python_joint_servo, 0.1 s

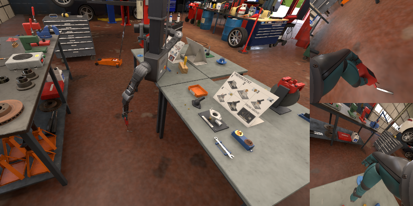R joints 46 131 -18 124 123 -65 16, 354 -418 1074, 0 0 -100, 100 0 0, 96, tips 15 -12 123, 21 106 124, 4 106 125, -13 107 122. L joints 26 17 -104 36 153 6 -82, 326 187 193, -16 12 -98, -80 56 21, 36, tips 15 -21 124, 22 -71 125, 4 -72 125, -12 -64 121. Torso joints 147. Base. Camera -551 1391 1670, 28 -73 -63, -92 -39 4
right.servo_j([0.796, 2.290, -0.308, 2.158, 2.154, -1.127, 0.280])
right.gripper.move(0.096)
right.move_thumb(0.015, -0.012, 0.123)
right.move_index(0.021, 0.106, 0.124)
right.move_middle(0.004, 0.106, 0.125)
right.move_ring(-0.013, 0.107, 0.122)
left.servo_j([0.456, 0.297, -1.818, 0.630, 2.662, 0.097, -1.431])
left.gripper.move(0.036)
left.move_thumb(0.015, -0.021, 0.124)
left.move_index(0.022, -0.071, 0.125)
left.move_middle(0.004, -0.072, 0.125)
left.move_ring(-0.012, -0.064, 0.121)
torso.move(0.147)
base.move(0.000, 0.000, 0.000)

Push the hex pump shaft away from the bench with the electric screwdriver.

left.servo_j([0.461, 0.302, -1.831, 0.643, 2.672, 0.105, -1.430])
left.gripper.move(0.021)
left.move_thumb(0.019, -0.060, 0.109)
left.move_index(0.020, -0.045, 0.116)
left.move_middle(0.004, -0.057, 0.119)
left.move_ring(-0.011, -0.064, 0.121)
